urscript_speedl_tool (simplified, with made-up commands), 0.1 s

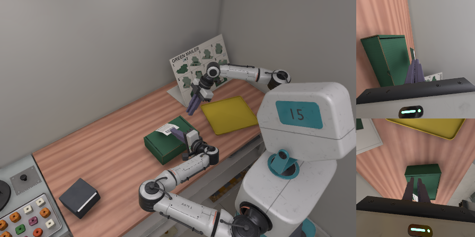R 57 973 927, -40 90 -18, 41 0 -91, 13. L -24 953 781, -60 31 74, -19 -95 24, 0. Base. Camera 1108, 0 74 67, 100 0 0

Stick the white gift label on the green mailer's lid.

right: speedl(in_tool([0.000, 0.000, 0.000, 0.00, 0.00, 0.00]), a=5)
right: rq_move(229)
left: speedl(in_tool([-0.107, 0.003, 0.007, 0.01, -0.03, 0.02]), a=5)
left: rq_move(255)
set_base([0.000, 0.000, 0.00])
